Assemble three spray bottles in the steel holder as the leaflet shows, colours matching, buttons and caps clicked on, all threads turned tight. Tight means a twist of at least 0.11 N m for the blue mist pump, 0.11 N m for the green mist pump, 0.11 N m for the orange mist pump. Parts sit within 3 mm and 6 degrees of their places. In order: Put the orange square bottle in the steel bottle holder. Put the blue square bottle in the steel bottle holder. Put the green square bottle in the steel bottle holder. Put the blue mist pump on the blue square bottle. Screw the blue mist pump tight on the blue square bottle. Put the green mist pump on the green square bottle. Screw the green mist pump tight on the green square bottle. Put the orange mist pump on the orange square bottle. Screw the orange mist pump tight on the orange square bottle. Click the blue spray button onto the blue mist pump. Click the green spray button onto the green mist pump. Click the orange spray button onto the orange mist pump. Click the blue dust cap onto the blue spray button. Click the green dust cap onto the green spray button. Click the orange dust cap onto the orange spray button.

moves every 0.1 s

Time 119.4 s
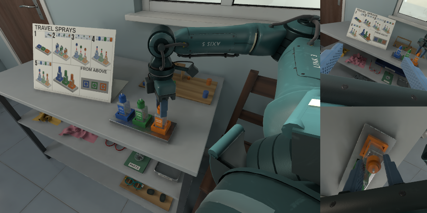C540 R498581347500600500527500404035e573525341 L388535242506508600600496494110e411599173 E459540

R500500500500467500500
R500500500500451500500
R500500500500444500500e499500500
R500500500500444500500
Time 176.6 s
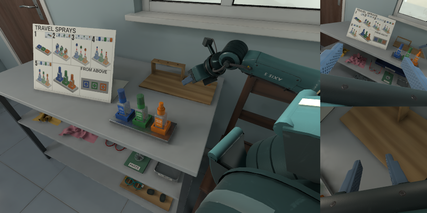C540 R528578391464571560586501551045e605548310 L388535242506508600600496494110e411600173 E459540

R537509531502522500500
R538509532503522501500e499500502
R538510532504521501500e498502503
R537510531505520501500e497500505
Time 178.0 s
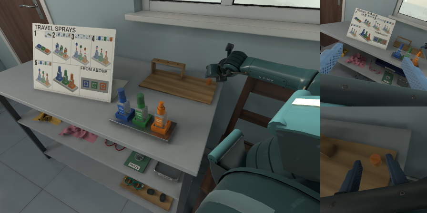C540 R559588418496564576600502503045e603545314 L388535242506508600600496494110e411599173 E459540

R500510505
R500518510500500499500
R500521512500501499500
R500518511
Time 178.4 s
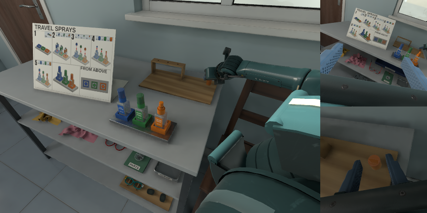C540 R559594422497564576600501503045e600544318 L388535242506508600600496494110e411599173 E459540

R500514508
R500511506
hold
hold
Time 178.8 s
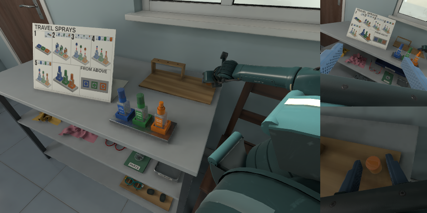C540 R559599424498564576600501502045e598542321 L388535242506508600600496494110e411599173 E459540

hold
hold
R500500500
R500500500500500500460
R500500500500500500460
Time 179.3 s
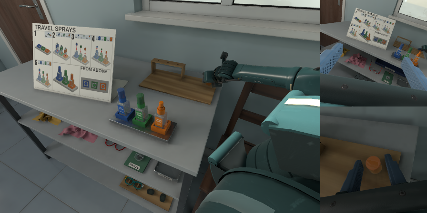C540 R559599424498564577600501502037e598542321 L388535242506508600600496494110e411599173 E459540

R500500500500500500460
hold
hold
hold
R499495496
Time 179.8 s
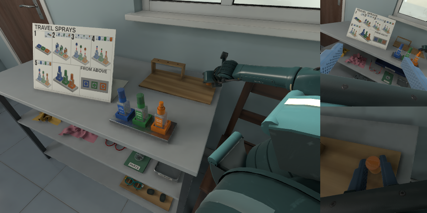C540 R559599424497564577600501502024e598542321 L388535242506508600600496494110e411599173 E459540

R497485488500499500500
R490477478500496500500
R482474469500490500500
R475476465500485500500
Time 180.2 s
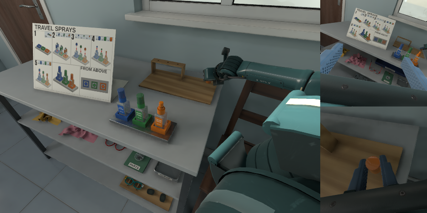C540 R555590416492564576600501509024e603545314 L388535242506508600600496494110e411599173 E459540

R473480464500481500500
R471482464500478500500
R470483464500477500500
R469483464499478500500e507502484
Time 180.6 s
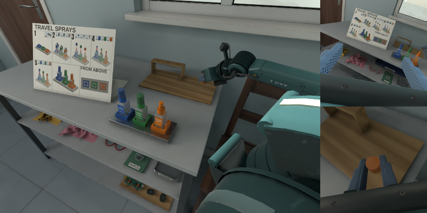C540 R543582401471564571593501537024e608546305 L388535242506508600600496494110e411599173 E459540

R469484464499478500500e505503487
R470484463500478500500e504503488
R470484463500478501500e503503490
R470484463499478501500e502502494
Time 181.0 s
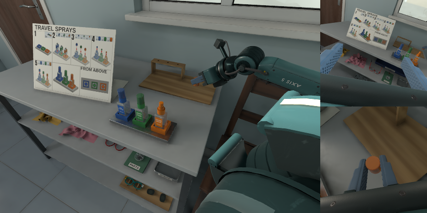C540 R532576388453564561580500561024e609548300 L387535242506508600600496494110e411599173 E459540

R470485463499477500500e501501498
R470486462500477500500e499501501
R470484462500478500500e499502503
R471484462500478500500e497501507
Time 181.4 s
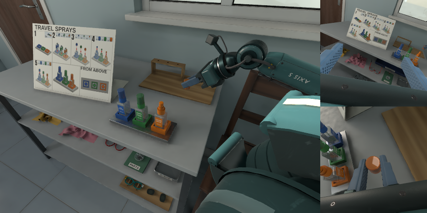C540 R518569370435564541553500585024e609548299 L388535242506508600600496494110e411599173 E459540

R471486462499478500500e497500510
R472487463499480500500e497499511
R472487463500484500500e496498512
R475491468500489501500e495497511
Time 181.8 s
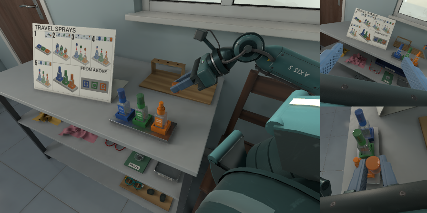C540 R506563354426564521528500596024e608548304 L388535242506508600600496494110e411599173 E459540

R480497475
R487500485499498500500
R494500493
R498500499500500500500
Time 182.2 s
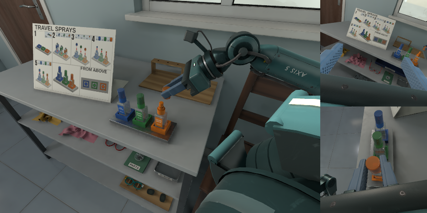C540 R500562347425564517523501597024e607546307 L388535242506508600600496494110e411599173 E459540

R500500500
hold
R497503501
R491508502
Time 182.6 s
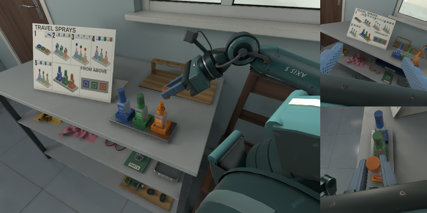C540 R500562347425564517523501597024e607546307 L387535242506508600600496494110e411599173 E459540

R489512502
R492512502
R496512501
R499513500
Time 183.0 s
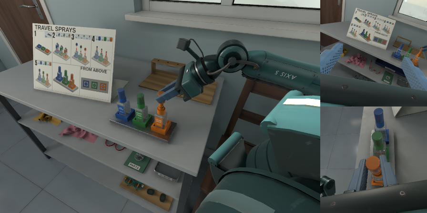C540 R496567348425564517523501597024e606545309 L388535242506508600600496494110e411599173 E459540

R500514500
R500513500
R500512500
R501511500
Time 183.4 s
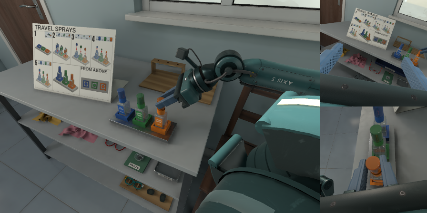C540 R496573348425564517523501597024e606544309 L388535242506508600600496494110e411599173 E459540

R501510500
R501511500
R500510500500500499500
R500504500
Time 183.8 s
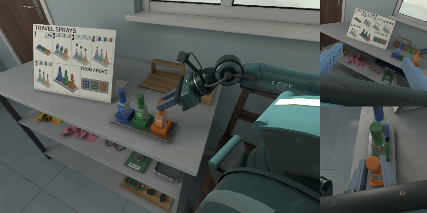C539 R496574348424563518523500597024e606544308 L387535242506507600600496494110e411599173 E459540

R500501500e500504501
hold
hold
hold
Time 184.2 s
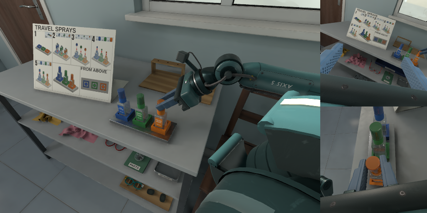C540 R496574347425563518523500597024e606545308 L388535242506508600600496494110e411599173 E459540

R500500500500500500500
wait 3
R500500500500500500536
hold
hold
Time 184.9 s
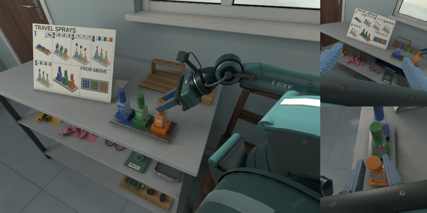C540 R496574347425563518523500597038e606545308 L388535242506508600600496494110e411599173 E459540

hold
hold
hold
hold
hold
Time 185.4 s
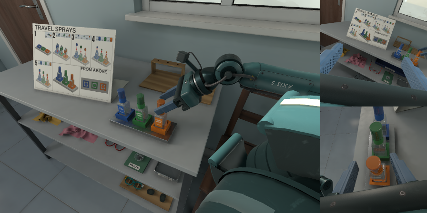C540 R496574347425563518523500597060e606545308 L388535242506508600600496494110e411599173 E459540

R501496500
R505485499
R512475498
R523471495
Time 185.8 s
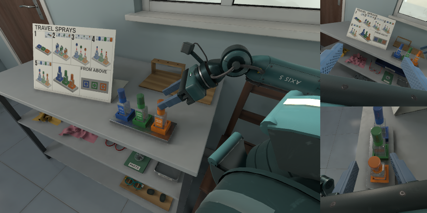C540 R500567347425563518523500597060e607546306 L388535242506508600600496494110e411599173 E459540

R532473493e508515473
R537478491e508518468
R535484492e506517470
R529489494e504512476
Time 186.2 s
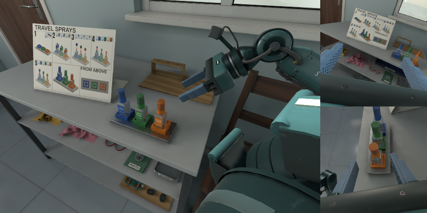C540 R514558343424563518523500597060e611553294 L387535242506508600600496494110e411599173 E459540

R521492496e502508484
R510496498e501504493
hold
R500501500499500499500
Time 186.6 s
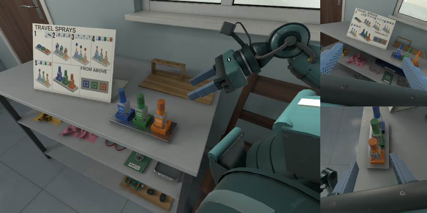C540 R518557343425563518523500597060e611555289 L388535242506508600600496494110e411599173 E459540

hold
hold
hold
hold
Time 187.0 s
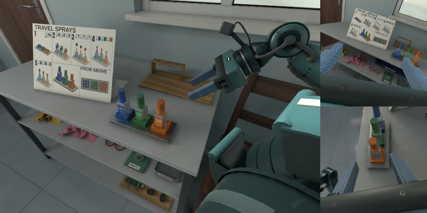C540 R518557343425564517523501597060e611555290 L388535242506508600600496494110e411599173 E459540

hold
hold
hold
hold
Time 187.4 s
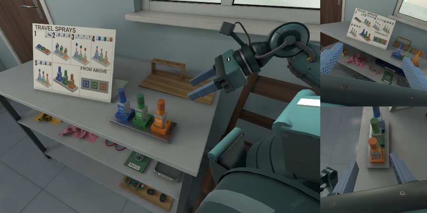C540 R518557343425564517523501597060e611554290 L388535242506508600600496494110e411599173 E459540

done
